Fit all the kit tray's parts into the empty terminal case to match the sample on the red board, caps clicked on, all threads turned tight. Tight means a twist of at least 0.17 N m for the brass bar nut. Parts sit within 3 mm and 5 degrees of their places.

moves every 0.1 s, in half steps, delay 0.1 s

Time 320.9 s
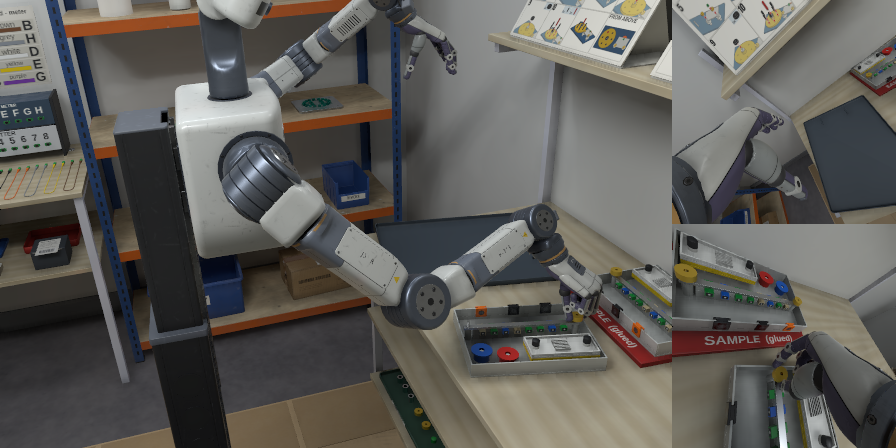C526 R610693518499600501587501451003t504534624i527559626m507545570r490542562l478541556e521655480 L549590631500600500403500477096t515512623i521394624m504394625r487393622l472396602e467587665

Rt511506498i494494497
Rt511507498i493493497
Rt512508497i494492497
Rt511509497i495491497
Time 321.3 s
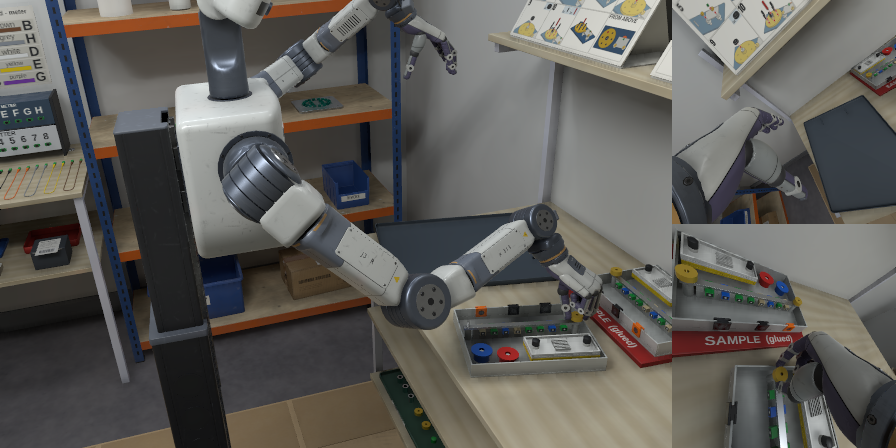C526 R610693518499600501587501451008t510531625i520563626m507545570r490542562l478541556e521655480 L549590631500600500403500477096t515512623i521394624m504394625r487393622l472396602e467587665

Ri497490497
Rt504500500i497501500
Rt503497500i498503500
Rt502496500i499504500
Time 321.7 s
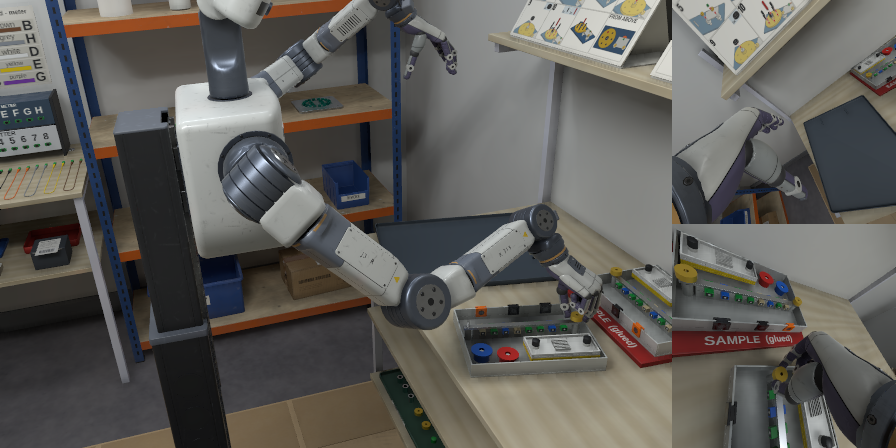C526 R610693518499600501587501451011t516529625i515565626m507545570r490542562l478541556e521655480 L549590631500600500403500477096t515512623i521394624m504394625r487393622l472396602e467587665

Rt497497500i502503500
Rt490500500i508501500
Rt485504500i514496500
Rt485507500i514493500
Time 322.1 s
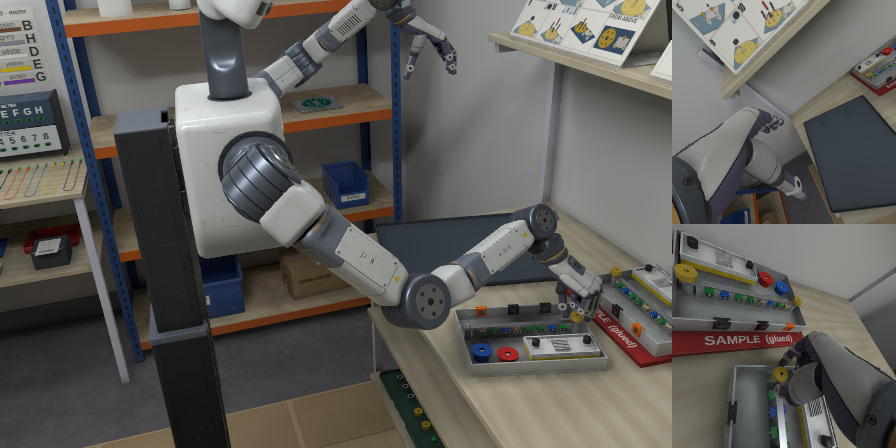C526 R609693518499600501587501451015t511526625i520568626m507545570r490542562l478541556e521655480 L549590631500600500403500477096t515512623i521394624m504394625r487393622l472396602e467587665

Rt493508499i508492499
Rt501509499i500491498
Rt507511499i494490498
Rt508510499i494490498
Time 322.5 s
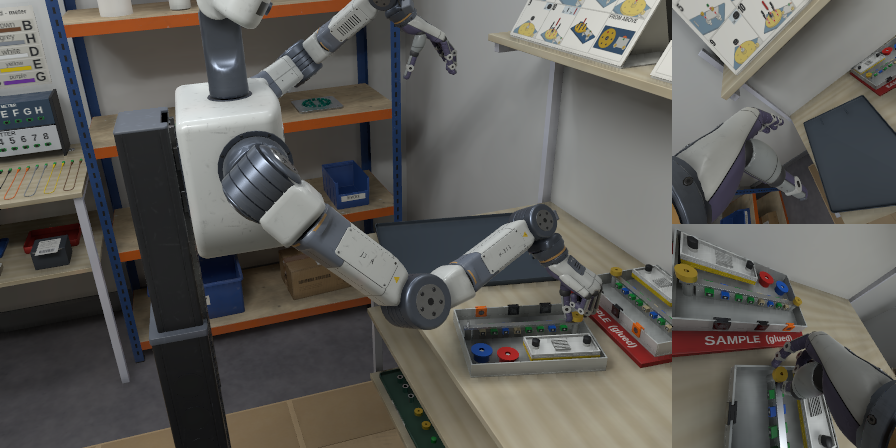C526 R609693518499600501587501451002t502535624i530558625m507545570r490542562l478541556e521655480 L549590631500600500403500477096t515512623i521394624m504394625r487393622l472396602e467587665

Rt508506499i495493498
R500502500t509506499i495494497
Rt510506499i495494497
Rt511506498i494494497
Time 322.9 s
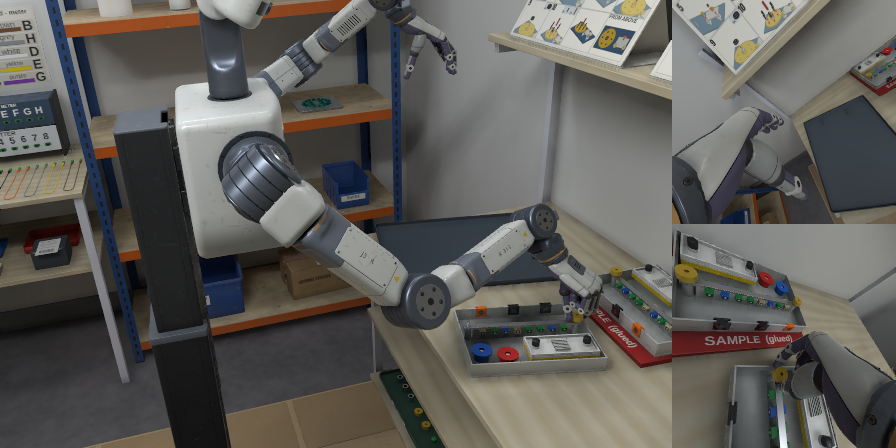C526 R610693518499600501587501451003t504534624i527559626m507545570r490542562l478541556e521655480 L549590631500600500403500477096t515512623i521394624m504394625r487393622l472396602e467587665

Rt512507498i494494497
Rt512507497i493493497
Rt511509497i494491497
Rt510510497
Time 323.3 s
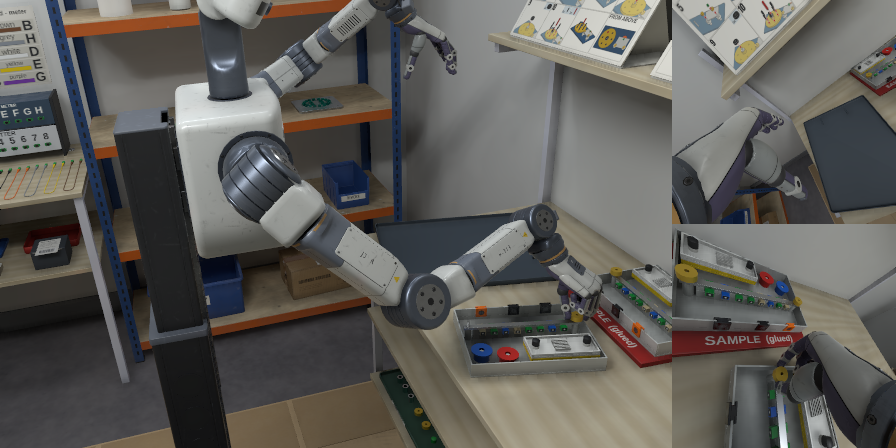C526 R610693518499600501587501451008t511531624i519564626m507545570r490542562l478541556e521655480 L549590631500600500403500477096t515512623i521394624m504394625r487393622l472396602e467587665

hold
Rt503498500i498502500
Rt502496500i499504500
Rt499496500i500504500
